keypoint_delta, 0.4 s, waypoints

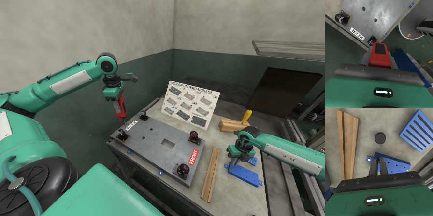R 399 608 302, 0 99 -11, 100 0 -3, 8. L -210 318 431, -1 100 1, -1 1 -100, 42. Base. Camera 645, 0 60 80, 100 0 0

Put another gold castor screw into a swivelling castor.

R494466506509500500493500500 L500499500500500510500500490 B500500500
